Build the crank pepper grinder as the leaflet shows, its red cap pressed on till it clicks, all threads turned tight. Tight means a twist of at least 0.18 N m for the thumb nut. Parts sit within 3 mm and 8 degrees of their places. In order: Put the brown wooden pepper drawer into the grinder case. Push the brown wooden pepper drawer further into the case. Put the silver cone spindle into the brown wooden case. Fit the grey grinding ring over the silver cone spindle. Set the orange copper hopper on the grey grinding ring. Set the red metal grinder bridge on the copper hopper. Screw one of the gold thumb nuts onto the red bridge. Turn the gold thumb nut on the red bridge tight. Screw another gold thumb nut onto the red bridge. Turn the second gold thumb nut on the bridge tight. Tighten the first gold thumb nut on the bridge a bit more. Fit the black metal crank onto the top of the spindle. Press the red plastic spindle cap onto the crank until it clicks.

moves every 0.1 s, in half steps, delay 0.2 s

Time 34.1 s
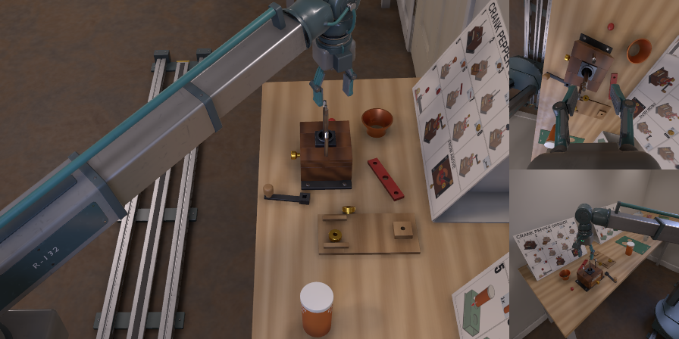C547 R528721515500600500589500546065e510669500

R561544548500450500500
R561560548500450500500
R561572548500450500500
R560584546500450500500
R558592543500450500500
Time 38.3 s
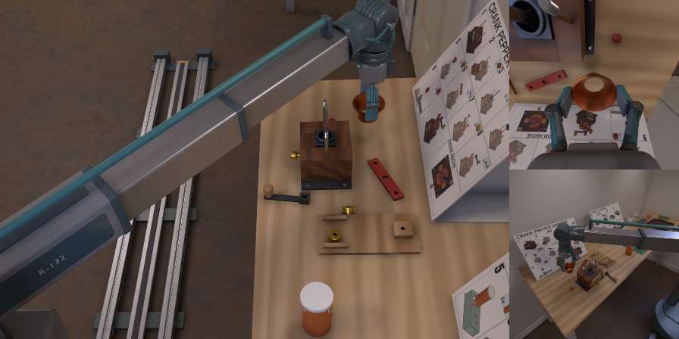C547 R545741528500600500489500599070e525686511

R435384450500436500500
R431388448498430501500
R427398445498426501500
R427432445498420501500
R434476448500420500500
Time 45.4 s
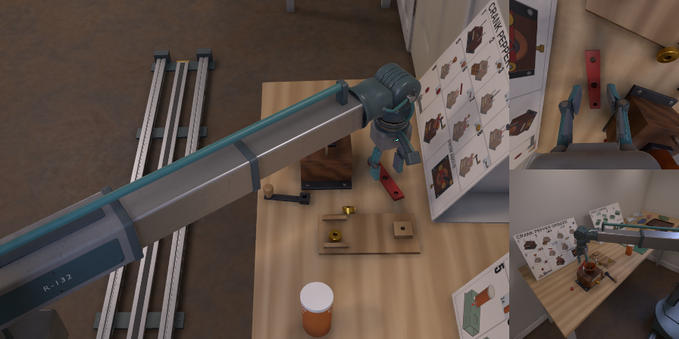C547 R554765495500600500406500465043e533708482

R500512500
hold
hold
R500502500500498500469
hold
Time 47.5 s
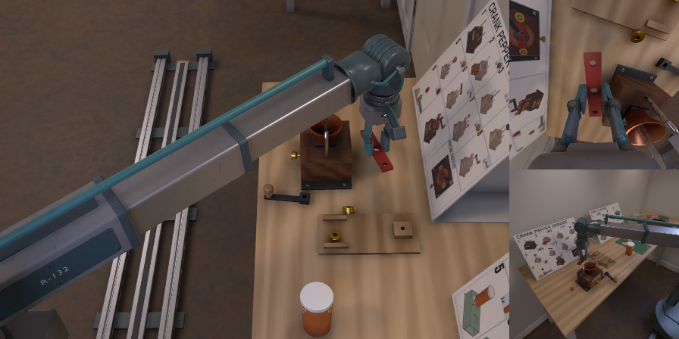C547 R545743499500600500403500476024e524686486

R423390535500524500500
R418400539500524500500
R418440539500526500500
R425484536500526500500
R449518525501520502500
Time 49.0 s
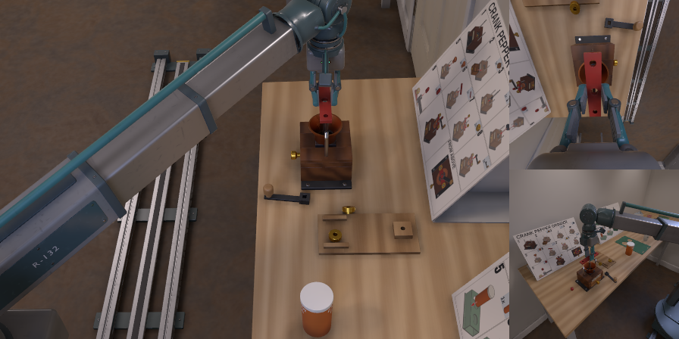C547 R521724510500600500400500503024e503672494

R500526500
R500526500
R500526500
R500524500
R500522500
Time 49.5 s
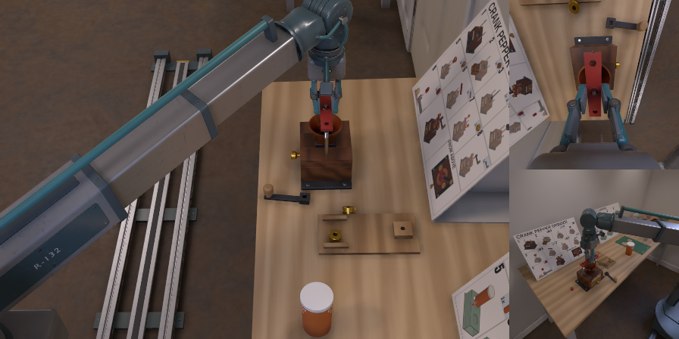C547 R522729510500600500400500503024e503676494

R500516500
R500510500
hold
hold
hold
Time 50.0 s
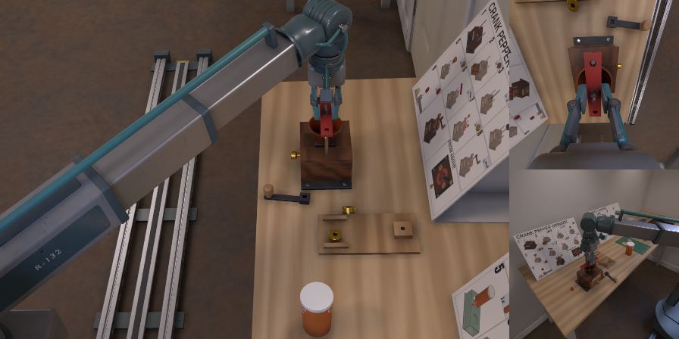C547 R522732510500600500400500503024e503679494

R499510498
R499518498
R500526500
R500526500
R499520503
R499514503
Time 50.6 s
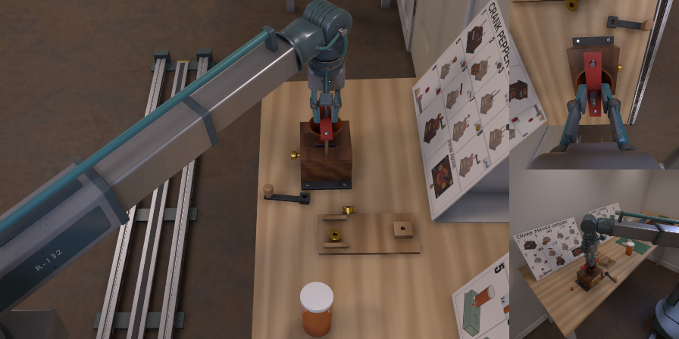C547 R522735510500600500400500503024e503682494

hold
R500504500500500500517
hold
hold
hold
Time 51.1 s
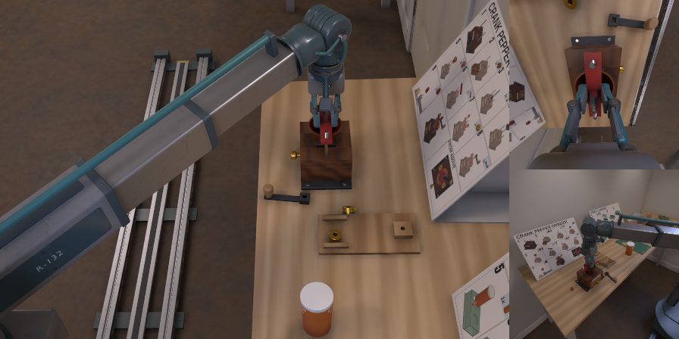C547 R522738510500600500400500503025e503684494

hold
hold
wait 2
R499488498
R498472494
R500452476
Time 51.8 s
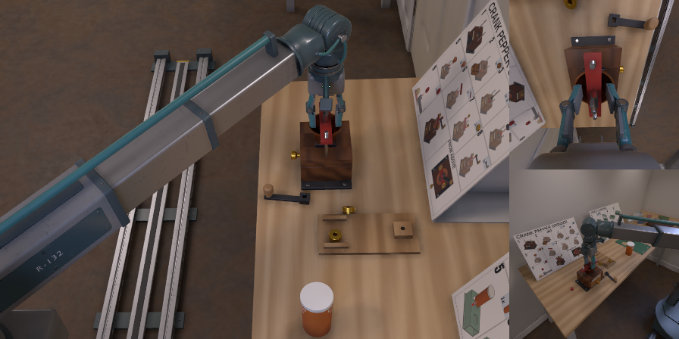C547 R522738510500600500400500503041e503684494

R501440451499500498503
R502454417498500497500
R500478389
R500512375498500497500
R502534371498500497500
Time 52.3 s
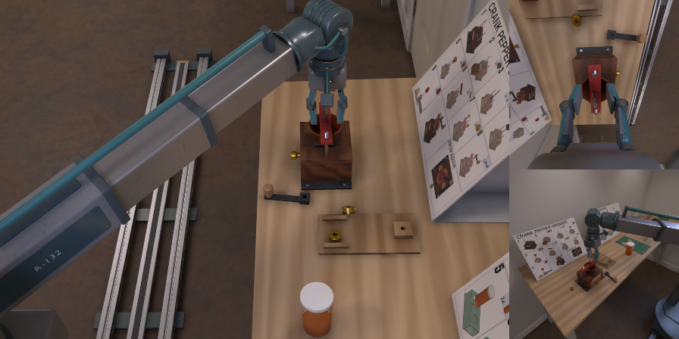C547 R522729499501600499400501503044e502676484

R500552375
R500562379496500498500
R500572382496500498500
R500578389
R499584402498500497500
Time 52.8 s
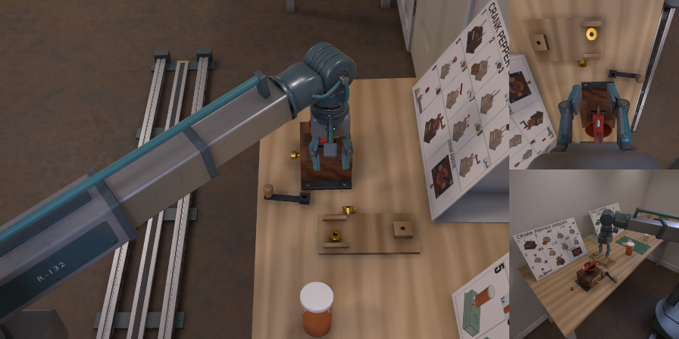C547 R522739472503600498400503503044e499685461

R500582418498498497500
R500570442
R501550466
R502530484499500498500
hold
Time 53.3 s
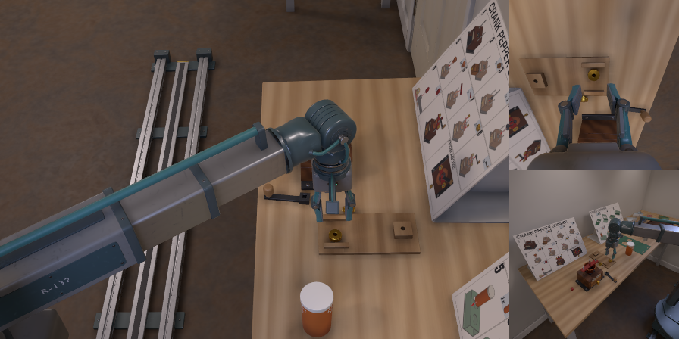C547 R522754457505600497400505503044e497699447

hold
hold
hold
R500508500
R500518500
R502534499
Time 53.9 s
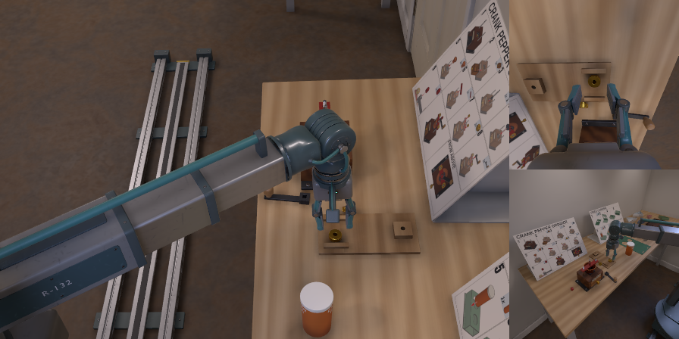C547 R522756456505600496400505503044e497700446

R502544499
R502544499
R503534501
R502522499
R502512499
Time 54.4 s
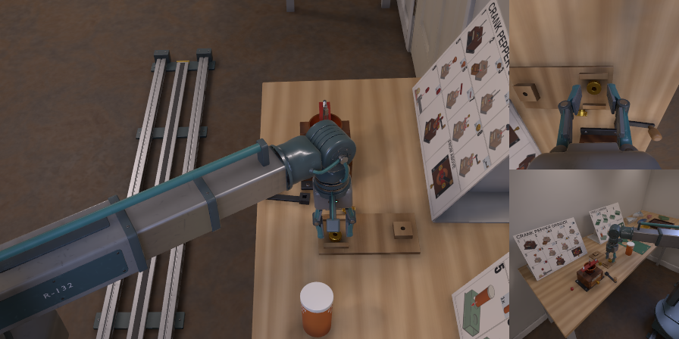C547 R523764456505600496400505503044e497707446

hold
R500502500
R500500500500500500469
hold
R500500500
hold
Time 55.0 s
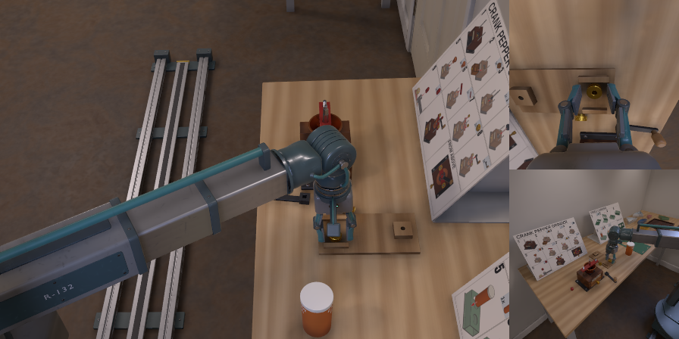C547 R523766456505600496400505503044e498708446

hold
hold
hold
hold
hold
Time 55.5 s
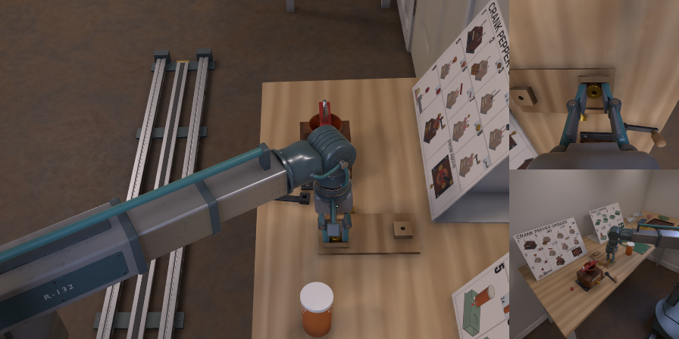C547 R523765456505600496400505503025e498708446

hold
R499488503500496500500
R500474507500490500500
R499448520501478502500
R499428534501468502500
R499412552501460502500
R498406564499454503500
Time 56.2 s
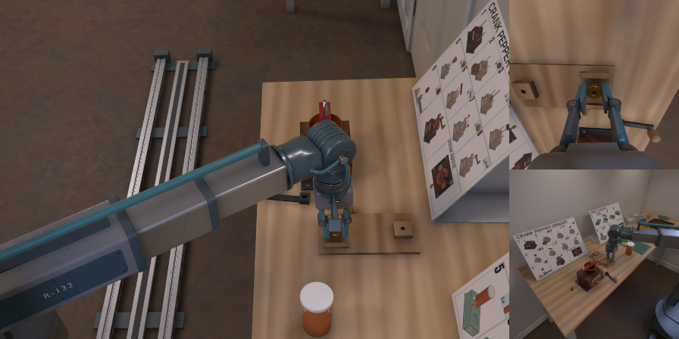C547 R523760458505600497400505495024e498702448

R497408574501452504500
R498412579501452504500
R499416580502452503500
R499420580502452503500
R499428580501452502500
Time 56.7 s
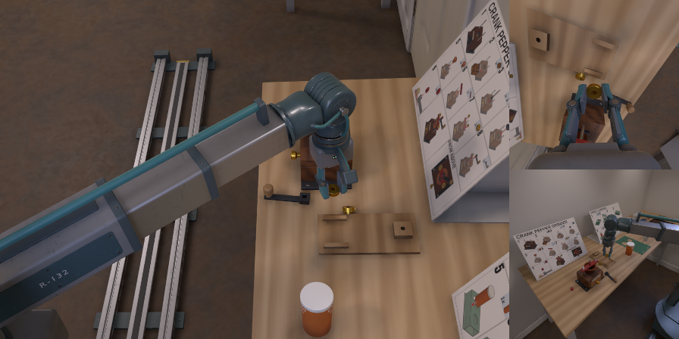C547 R522741471504600499407503463024e499686461

R498434579499454503500
R497446577499454503500
R497456574501454504500
R498478569499452503500
R498498562499454503500
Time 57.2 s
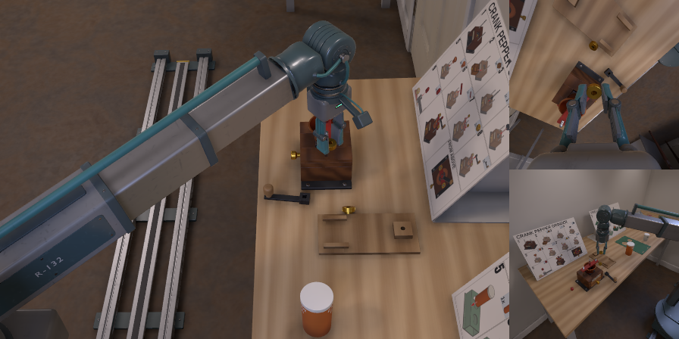C547 R522727488502600500425501434024e501674475

R499516544499464503500
R500526524501474502500
R499522510
hold
R498504501500498500500
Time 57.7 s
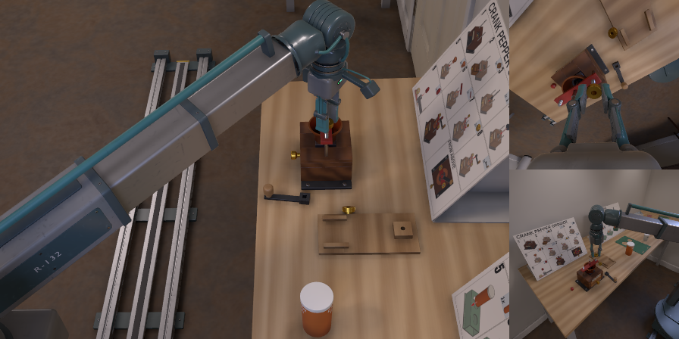C547 R522728498500600500445500416024e502676483

R500500500
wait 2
R500502500
R500504500
R500508500
R500510500
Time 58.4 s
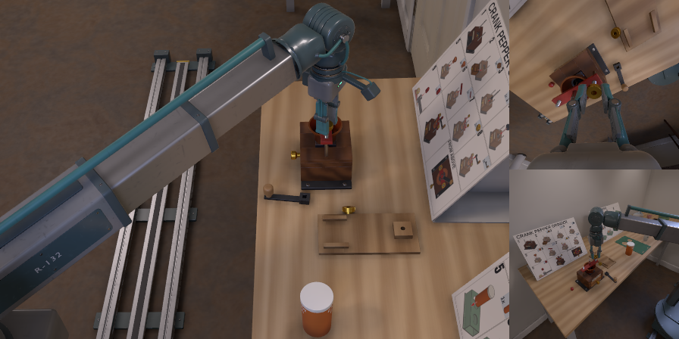C547 R521729498500600500447500415024e502677483

R500512500
R500512500
hold
hold
hold
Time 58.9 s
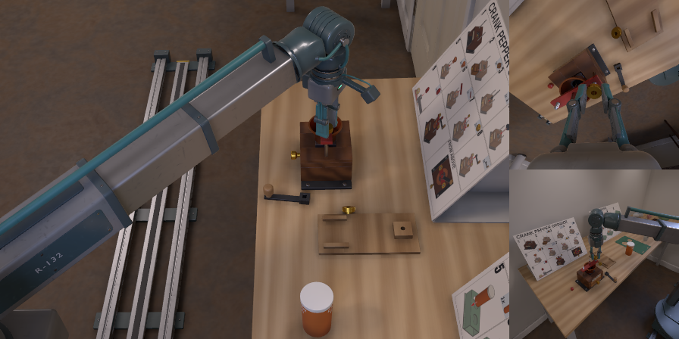C547 R521731498500600500447500415024e502679483

hold
R500508500
R500514500
R500514500
R500510500500508500500
R500504500500544500500
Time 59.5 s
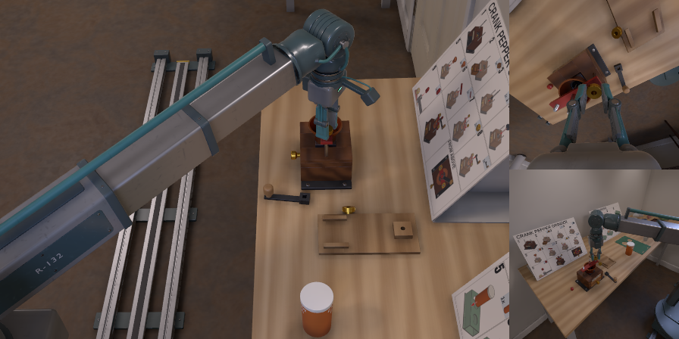C547 R521733498500600500447500415024e502680483

R500502500500588500500
R500502500500620500500
R500502500500636500500
R500502500500640500500
R500502500500642500500
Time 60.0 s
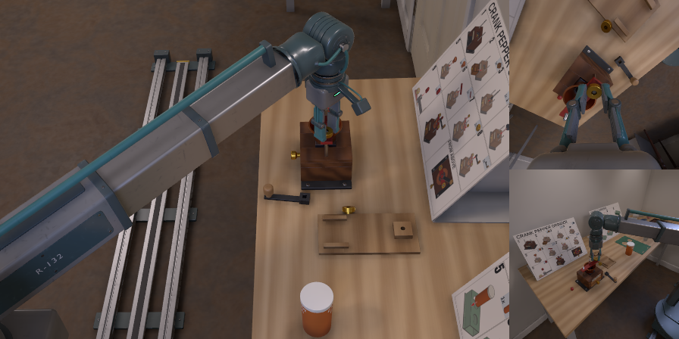C547 R521734498500600500413500450024e502681483

R501502502500642500500
R501502502500642500500
R501502502500642500500
R501502502500642500500
R501502502500642500500
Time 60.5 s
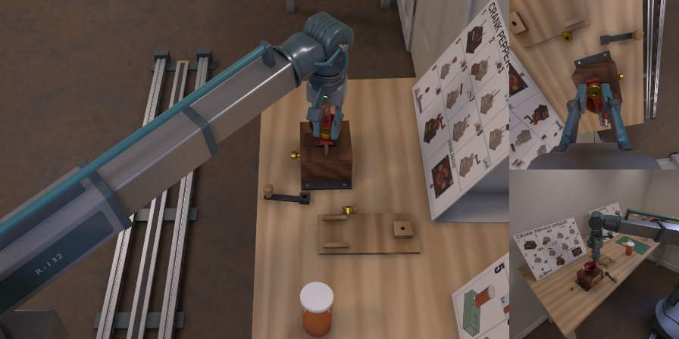C547 R521734498500600500412500547024e502681483

R503502501500640500500
R503502501500640500500
R503502501500642500500
R503502501500642500500
R502502499500642500500
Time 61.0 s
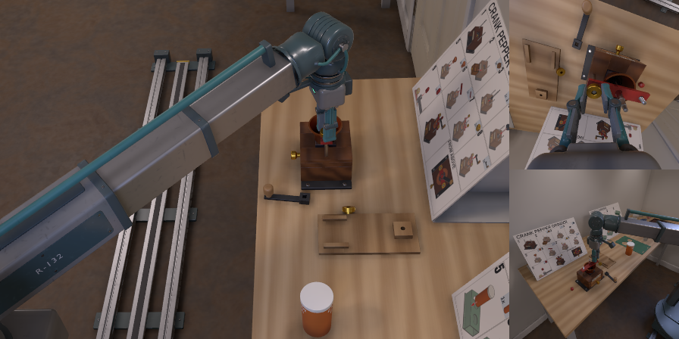C547 R521734498500600500493500600024e502681483

R502502499500642500500
R502502499500642500500
R502502499500642500500
R502502499500642500500
R502502499500642500500
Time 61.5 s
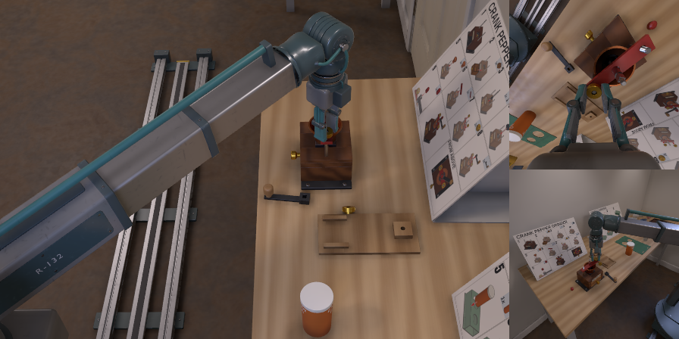C547 R521734498500600500581500558024e502681483

R502502499500642500500
R502502499500642500500
R502502499500634500510
R502502499500596500500
R500502500500554500500
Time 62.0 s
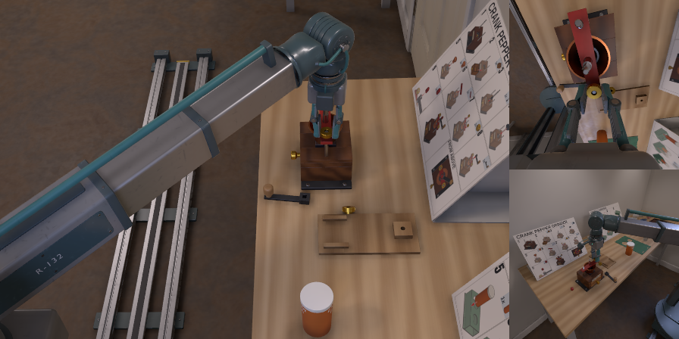C547 R521734498500600500592500462024e502681483

hold
hold
hold
R500500500
hold
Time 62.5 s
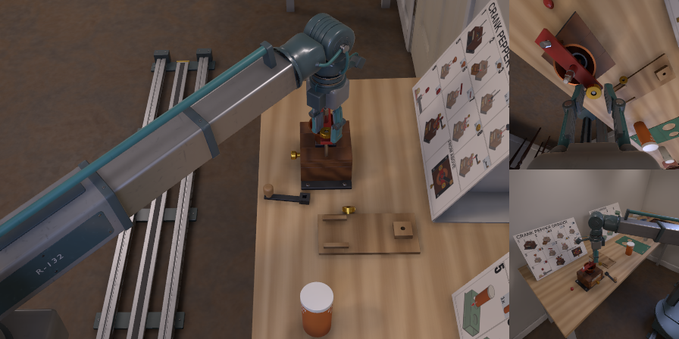C547 R521734498500600500575500434034e502681483

hold
R500500500500454500500
R500500500500408500500
R500500500500374500500
R500500500499362498500
R500500500500358500500
R500500500500356500500
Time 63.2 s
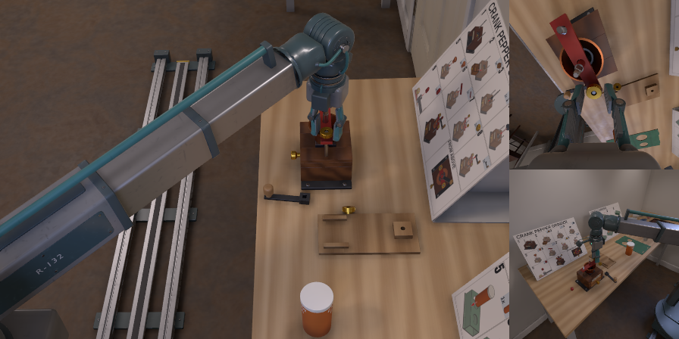C547 R521734498500600500597500478034e502681483

R500500500500356500500
R500500500500356500500
R500500500500356500500
R500500500500356500500
R500500500500358500500
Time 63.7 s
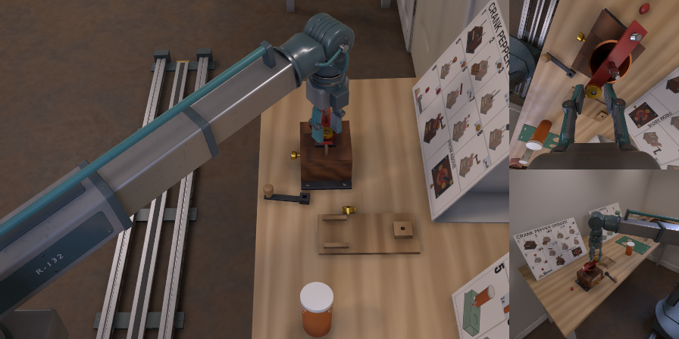C547 R521734498500600500570500572034e502681483

R500500500500358500500
R500500500500356500500
R500500500500356500500
R500500500500356500500
R500500500500356500500
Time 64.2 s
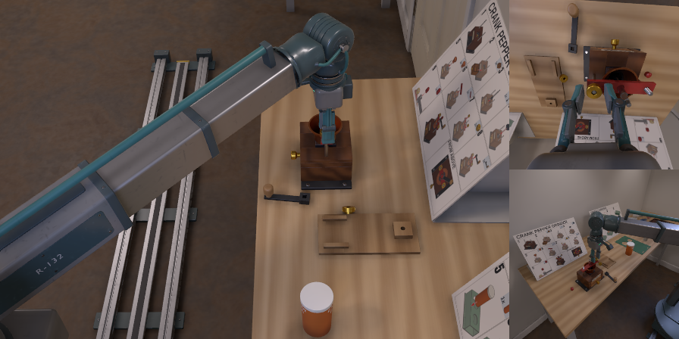C547 R521734498500600500474500597034e502681483

R500500500500356500500
R500500500500358500500
R500500500500358500500
R500500500500356500500
R500500500500356500500
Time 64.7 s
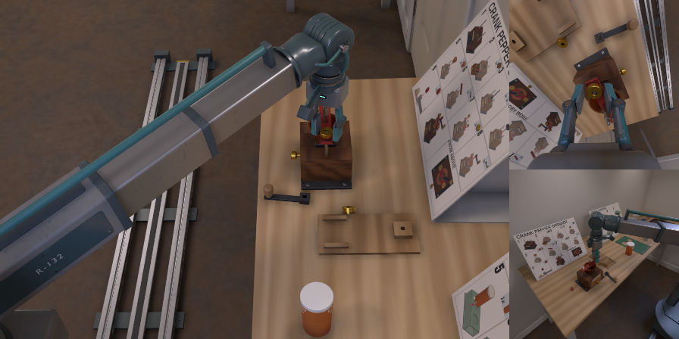C547 R521734498500600500404500528034e502681483

R500500500500356500500
R500500500500356500500
R500500500500356500500
R500500500500356500500
R500500500500358500500
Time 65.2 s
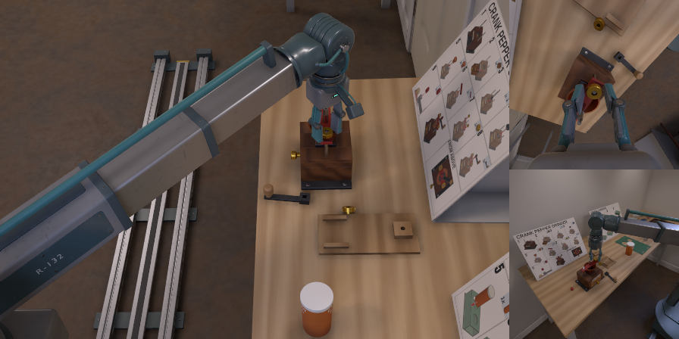C547 R521734498500600500427500432034e502681483

R500500500500358500500
R500500500500364500500
R500500500500402500500
R500500500500446500500
hold
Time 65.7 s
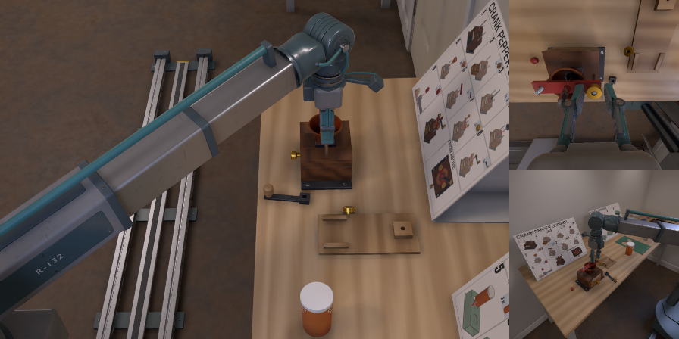C547 R522734498500600500517500402034e502681483

R500500500500494500478
hold
hold
hold
hold
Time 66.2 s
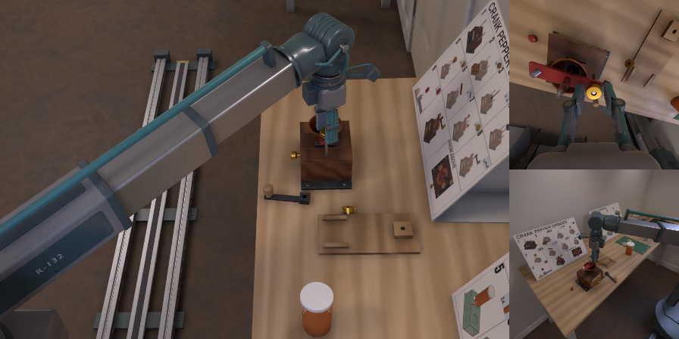C547 R521734498500600500532500405026e502681483

hold
R500500500500508500500
R500500500500546500500
R500500500500590500500
R500500500500622500500
